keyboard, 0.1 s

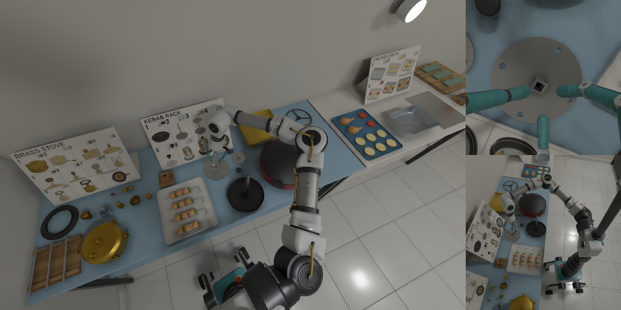R -97 862 496, -13 99 -6, -92 -14 -37, 36, tips 0 -24 200, 22 12 199, -21 12 200. Base. Camera 930, 0 85 53, 100 0 0

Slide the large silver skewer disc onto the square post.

> f6
